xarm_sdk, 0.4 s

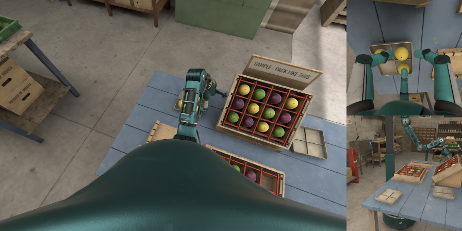R 530 -153 115, -1 0 -100, -55 83 0, 53, tips 0 -35 152, 30 18 152, -30 17 152. Base. Camera 94 -1 799, 47 -1 -88, -1 -100 0
arm.set_servo_cartesian([530.2, -153.3, 115.0, 179.7, -0.7, -146.4])
arm.set_gripper_position(307)
arm.move_thumb(0.0, -35.2, 151.8)
arm.move_index(30.3, 17.5, 152.2)
arm.move_middle(-30.1, 17.4, 152.2)
base.move(0.0, 0.0, 0.0)

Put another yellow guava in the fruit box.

arm.set_servo_cartesian([617.9, -161.9, 98.3, 180.2, -0.1, -134.9])
arm.move_thumb(0.0, -34.4, 151.7)
arm.move_index(30.5, 17.4, 152.1)
arm.move_middle(-30.3, 17.3, 152.1)
